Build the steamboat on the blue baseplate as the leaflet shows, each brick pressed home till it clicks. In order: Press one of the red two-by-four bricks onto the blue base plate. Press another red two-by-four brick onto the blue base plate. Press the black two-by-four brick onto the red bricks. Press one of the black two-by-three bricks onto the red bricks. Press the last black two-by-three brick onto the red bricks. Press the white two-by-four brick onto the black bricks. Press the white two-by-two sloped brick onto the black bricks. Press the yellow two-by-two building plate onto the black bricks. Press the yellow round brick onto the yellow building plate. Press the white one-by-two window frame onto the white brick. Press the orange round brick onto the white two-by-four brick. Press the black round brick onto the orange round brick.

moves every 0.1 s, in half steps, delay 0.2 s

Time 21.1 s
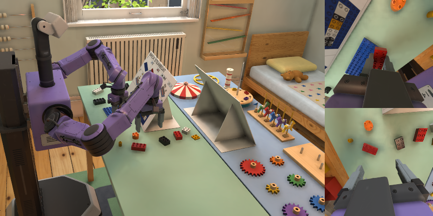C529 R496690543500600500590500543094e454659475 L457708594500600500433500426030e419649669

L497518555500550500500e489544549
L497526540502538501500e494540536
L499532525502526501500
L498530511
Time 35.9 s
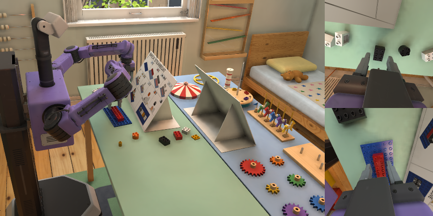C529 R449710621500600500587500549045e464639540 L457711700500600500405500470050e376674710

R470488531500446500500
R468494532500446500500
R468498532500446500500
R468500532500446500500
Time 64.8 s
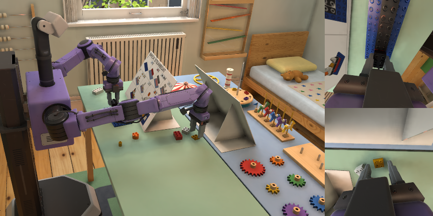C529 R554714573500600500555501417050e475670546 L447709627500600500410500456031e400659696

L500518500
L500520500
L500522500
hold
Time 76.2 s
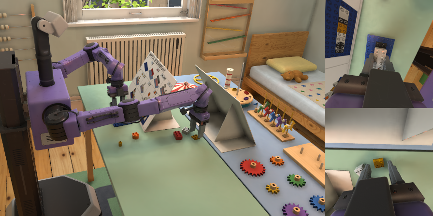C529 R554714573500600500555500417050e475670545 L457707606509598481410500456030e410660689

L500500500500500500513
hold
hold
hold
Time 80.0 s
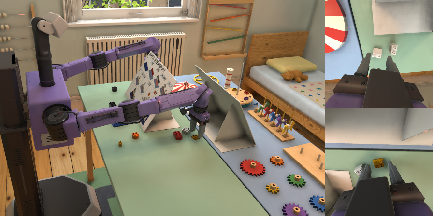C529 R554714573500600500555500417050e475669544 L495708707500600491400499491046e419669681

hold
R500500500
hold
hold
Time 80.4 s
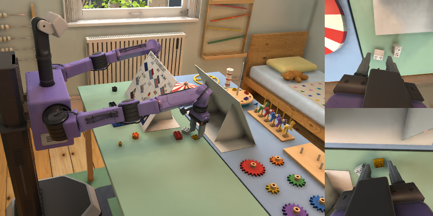C529 R554714573500600500555500417050e475669544 L496710707500600492400500492046e419671681

hold
L498516499
L498534499
L498548499
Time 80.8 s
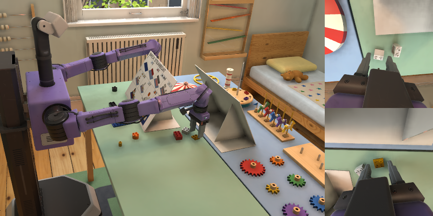C529 R554714573500600500555500417050e475669544 L496711707501600492400500492046e419671681

L500548500
L500536500
hold
hold
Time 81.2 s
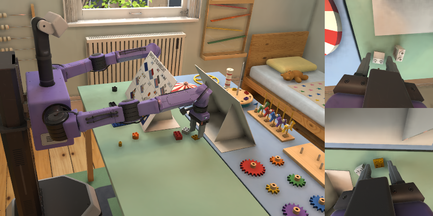C529 R554714573500600500555500417050e475670544 L496717707500600492400500492046e417673684

hold
hold
L500500500500500500460
L500500500500500500460
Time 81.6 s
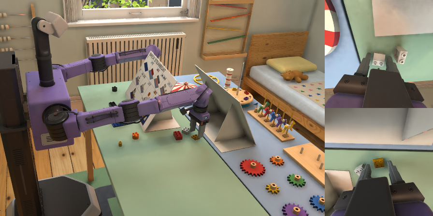C529 R554714573500600500555500417050e475670544 L496719707501600492400500492046e417675685

L500500500500500500469
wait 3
L498478499
L494454501500498500500
L480418506500494500500
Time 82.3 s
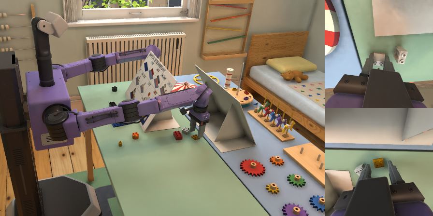C529 R554714573500600500555500417050e475670544 L496719707501600492400500492030e417675685

L458394507500490500500e464464536
L428388503500488500500
L402394491500488500500
L380416473500488500500
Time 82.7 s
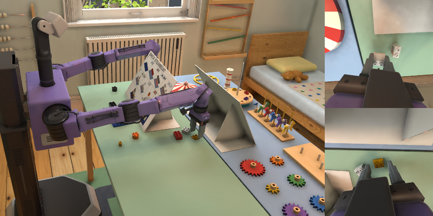C529 R554714573500600500555500417050e475670544 L494710708501600493401500490030e415671686

L368438454499488502500
L362464434496488502500e365490574
L364482416496488502500e375496559
L370494402495486504500e388502544
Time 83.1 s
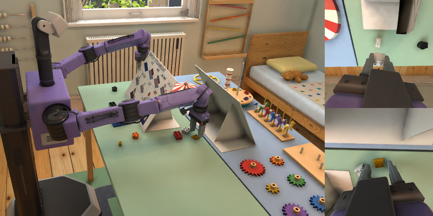C529 R554714573500600500555500417050e475669544 L479695705503600494401502483030e398667700

L379500391498486503500
L393502380498486503500
L405502371498488503500
L419502361498488503500
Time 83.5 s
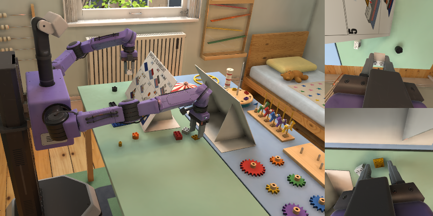C529 R553714573500600500555500417050e475670544 L460693692503600493403502476030e380666708

L432502355498488503500e489482498
L446500347498488503500e514478492
L461500345499486502500e537472485
L475500342499486502500e557464476
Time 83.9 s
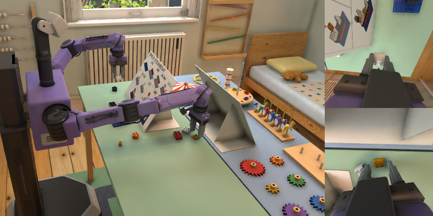C529 R553714573500600500555500417050e475670544 L447693673503600493405501470030e373664709

L490502341497486501500e575460466
L502510344497488501500e587460457
L512520355497488501500e593468452
L516536383498490499500
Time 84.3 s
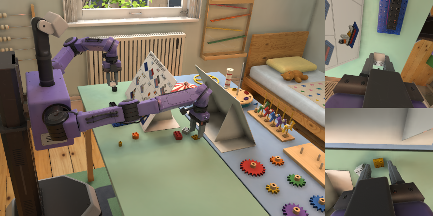C529 R554714573500600500555500417050e475670544 L442693650503600494407501463030e380659706

L517550414498492499500
L513554449498494499500
L507552474
L503542488
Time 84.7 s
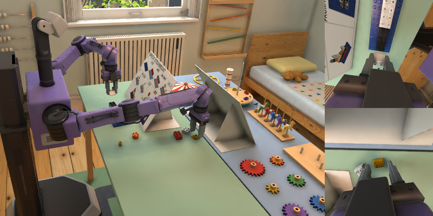C529 R554714573500600500555500417050e475669544 L444697630503600494409500458030e392655700

L500532496
L499520497
L500510500
hold
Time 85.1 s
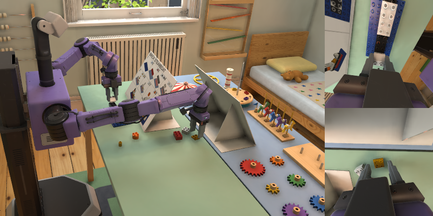C529 R554714573500600500555500417050e475669544 L445704627503600493410500456030e395658699

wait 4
L500502500
hold
L500506500
L500508500
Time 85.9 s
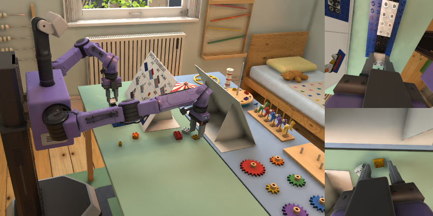C529 R554714573500600500555500417050e475669544 L445705627503600493410500456030e395658699

L500514500
L500518500
L500520500e506518501
L501522498e505518503
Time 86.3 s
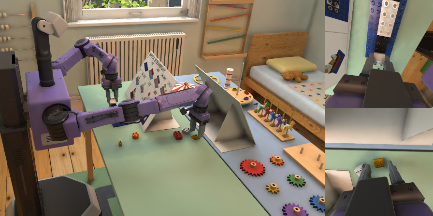C529 R554714573500600500555500417050e475669544 L445706627503600493410500456030e395659699

hold
hold
L500508500
L500502500
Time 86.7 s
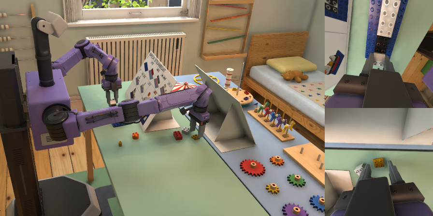C529 R553714573500600500555500417050e475670544 L445708627504600493410500456030e396660700

L500500500
hold
hold
hold
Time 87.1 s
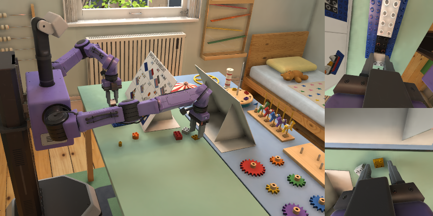C529 R554714573500600500555500417050e475670545 L445708627504600493410500456030e396660700

L500500500500500500513
hold
hold
hold
hold
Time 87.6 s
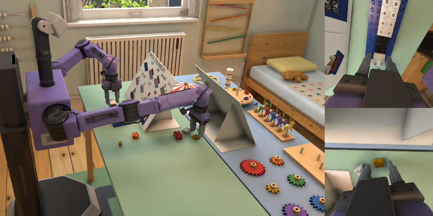C529 R554714573500600500555500417050e475670545 L445708627503600493410500456043e396660700

hold
R500498500500484500500e497506517 L500478500
R500498500500470500500 L497458505500500500496
R500498500500456500500 L482450536498502499500
R500498500500450500500 L467458573497506498494e423506537
R500498500498446499500e501496494 L458474610497508498500e393530556
R499496502498446499500 L459486636496512500500e380546558
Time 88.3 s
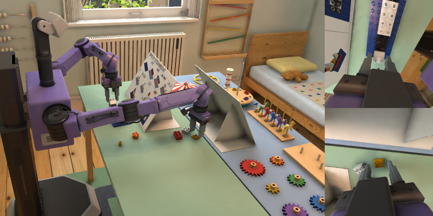C529 R554714573500600500564501423050e475670546 L445703628504600493410500457039e394658700

R500498500498446499500 L471496651496512500500e381552549
R500498500500446500500 L486498656496512500500
R500498500500446500500 L504500657496512500500
R499498502500446500500 L520502658496512500500
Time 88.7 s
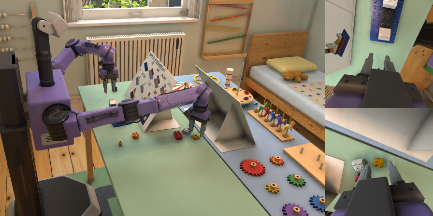C529 R554714573500600500583500444050e475670545 L439700646505599490408500461033e378663708

R500498500500448500500 L540502653497512498500
R500498500500448500500 L556502649497512498500
R501498498500448500500 L575502642497512498500e526516500
R501498498500446500500e496506514 L590502633497512498500
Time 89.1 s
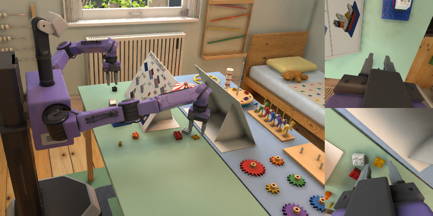C529 R553713573500600500595500470050e475669544 L441700669505599487406500467033e366669711

R500498500500446500500 L606502621497512498500
R500500500500446500500 L619502608497512498500
R498498499500448500500 L630502589497512498500
R499498497500448500500e499500509 L639502569497510498500
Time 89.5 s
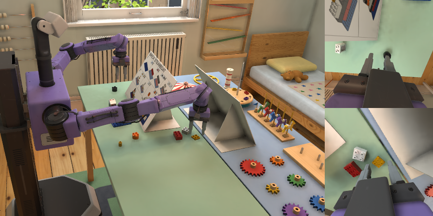C529 R554713573500600500600500497050e475670545 L453700690504599484404500473033e371670711

R498498499500448500500 L639508534497510498500
R500498500500446500500 L628516501497510498500
R499496502500446500500e502502504 L595530483
R498498499500448500500 L559536477
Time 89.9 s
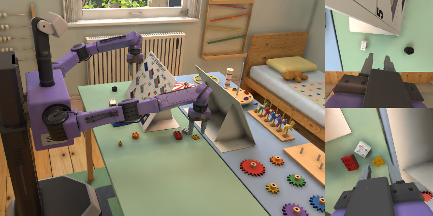C529 R554713573500600500597500524050e475669545 L473699702503598480402499479033e390669705

R500504500500460500500 L527532483502502497500e521522492
R500510500500472500500 L510522492
hold
hold
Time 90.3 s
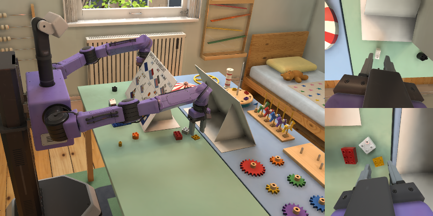C529 R554713573500600500587500550050e475669544 L484704699503598479402499482033e402670698

hold
hold
hold
R500512500
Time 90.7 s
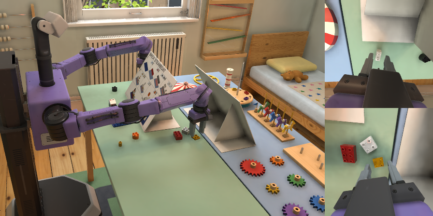C529 R554714573500600500583500555050e475669544 L485705699504598480402500482033e402671699

R498524499500498500500
R498532499
R498532499
R500524500
hold
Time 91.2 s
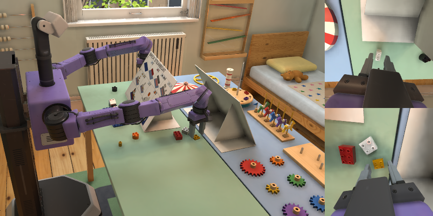C529 R554717573500600500583500556050e476670541 L485705699504598480402500482033e402671699

hold
hold
hold
R500498500500500500460
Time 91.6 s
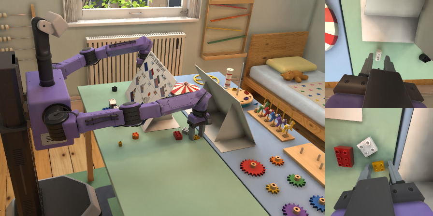C529 R554720573500600500583500556050e477670539 L485705699504598480402500482033e402671699

R500498500500500500460
R500500500500500500464
hold
R498500499
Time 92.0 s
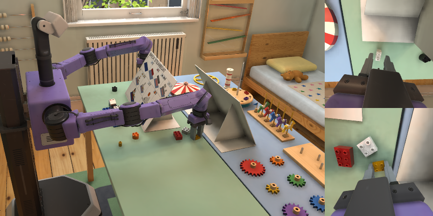C529 R554720573500600500583500556031e477670540 L485705699504598480402500482033e402671699

hold
hold
hold
hold
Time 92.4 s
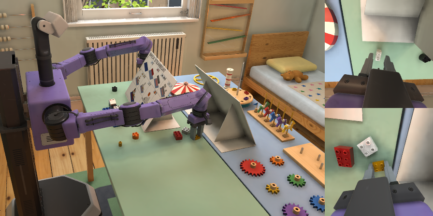C529 R554720573500600500583500556031e477670539 L485705699504598480402500482033e402671699

R500478500
R496454500500502500500
R479418496
R458392493500504500500
R429382485
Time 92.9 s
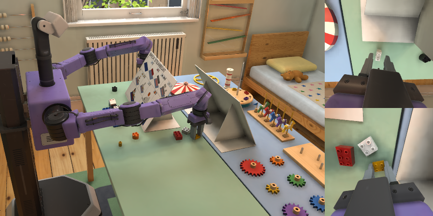C529 R554717573500600500583500556031e476669539 L485705699504598480402500482033e402671699

R402386480500504500500e480420368
R378402477501504503500
R361420478501504503500
R350438481501504503500
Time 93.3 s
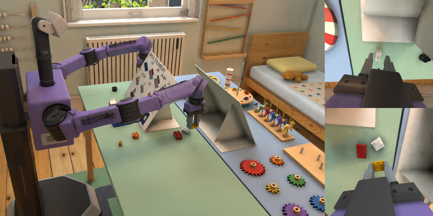C529 R546701571501600500584499554031e475658526 L485705699504598480402500482033e402671699

R345454485500504504500
R340470493500504504500e454470406
R339484502500506504500e458478423
R339494518e463482442
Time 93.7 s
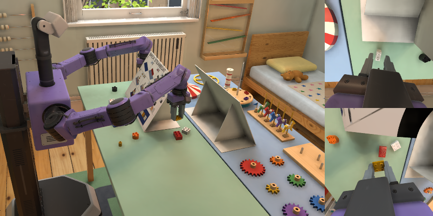C529 R525690568502600500585498552031e469649506 L485705699504598480402500482033e402671698

R340498531e467478461
R346500549499504502500e475472487
R351500563499504502500e482464510
R359500580499506502500e490458536
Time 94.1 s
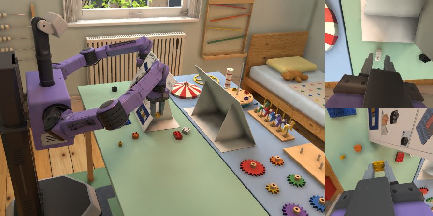C529 R501688570501600500587499550031e463646496 L485705699504598480402500482033e402671698

R367500594e495454558
R379500606501504503500e499452579
R387502616501504503500e498452595
R394502623e496454610
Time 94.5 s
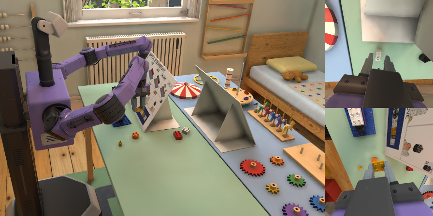C529 R480688580501600500588499548031e460640499 L485705699504598480402500482033e402671699

R400504629502504501500e492460620
R406512630502504501500e492470624
R415526624502506501500e490482623
R432542604
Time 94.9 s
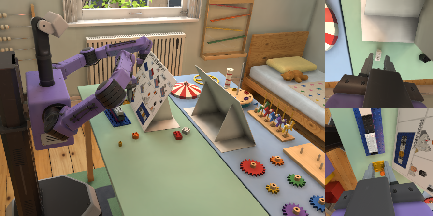C529 R464688597501600499589500546031e460633514 L485705699504598480402500482033e402671699

R450554577
R471556548
R484552526
R494544510
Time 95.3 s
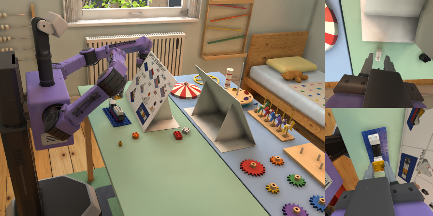C529 R452693614500600499590500544031e458631531 L485705699504598480402500482033e402671699

R498534503
hold
R499510502
hold
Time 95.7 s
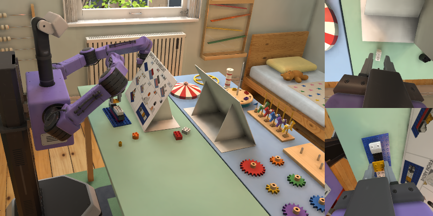C529 R450700617500600500590500544031e460632535 L485705699504598480402500482033e402671699

hold
hold
hold
hold
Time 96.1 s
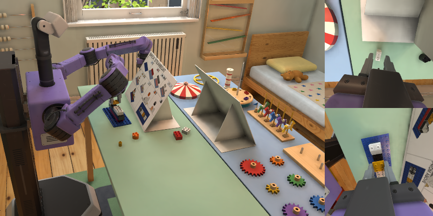C529 R450701617500600500590500544031e460633535 L485705699504598480402500482033e402671699

R499512497
R499522497
R500530496
R503530495e513514498
R503526495e513512498
R502520497e510510499
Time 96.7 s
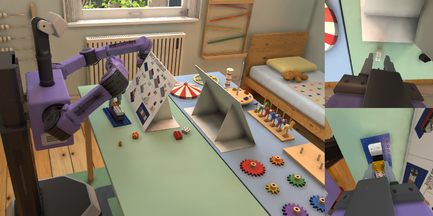C529 R450704617500600500590500544031e460633535 L485705699504598480402500482033e402671699

R501518498e506508501
R498518499e506508501
R500520500
R500522500
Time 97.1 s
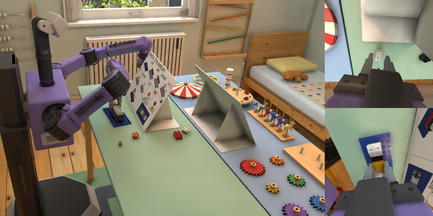C529 R451708616500600500590500544031e462635535 L485705699504598480402500482033e402671699

hold
hold
R500508500
R500502500
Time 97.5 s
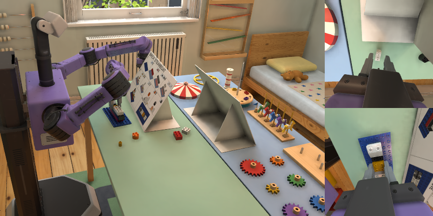C529 R451708616500600500590500544031e462635535 L485705699504598480402501482033e402671699

R500500500
hold
hold
hold
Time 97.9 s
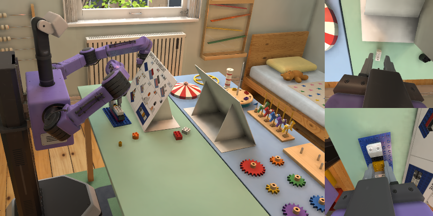C529 R451708616500600500590500544031e462635535 L485705699504598480402500482033e402671699

R498500499500500500513
hold
hold
hold
hold
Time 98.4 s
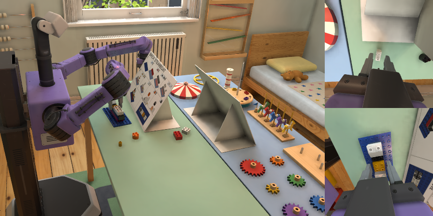C529 R450709616500600500590500544044e462635535 L485705699504598480402500482033e402671699

hold
R500480500
R502460497500498500496
R507438474503486502500
R512430442505474503492e504498420
R518444406509462505500e516518383
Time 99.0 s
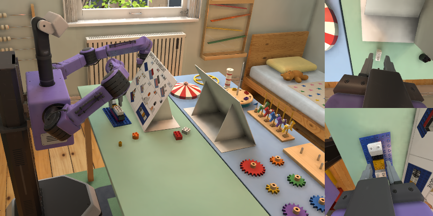C529 R451705616500600500590500544040e462634535 L485705699504598480402500482033e402671699

R524464381507456507500e519536359
R527486364507452507500e514552347
R529496358507452507500e505564343
R528500355506452509500e493572343
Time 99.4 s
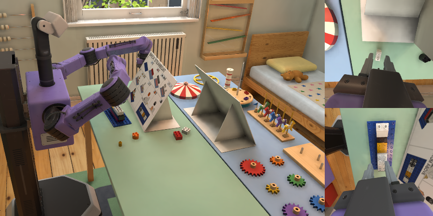C529 R453697603497600504580500560034e463635520 L485705699504598480402500482033e402671699

R526500354506452509500e480578349
R527502352505452510500
R526504354504452509500
R526510354504450509500
